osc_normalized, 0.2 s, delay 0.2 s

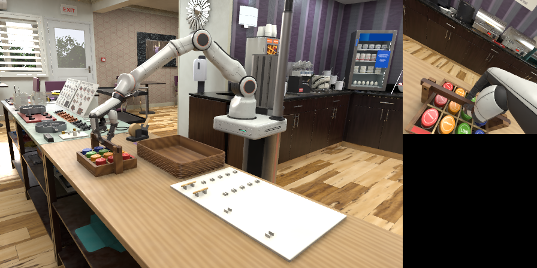R 791 -204 897, 6 13 -99, 99 -13 4, 0, tips 21 52 176, 23 80 178, 9 65 89, -14 61 79, -31 60 72. Base. Camera 1314 938 1248, -68 -69 -25, -72 70 3

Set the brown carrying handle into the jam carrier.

[0.000, 0.002, 0.004, 0.000, 0.000, 0.000, 1.00, -0.010, -0.091, 0.030, -0.012, 0.085, 0.026, 0.000, 0.000, 0.000, 0.000, 0.000, 0.000, 0.000, 0.000, 0.000, 0.000, 0.000, 0.000]
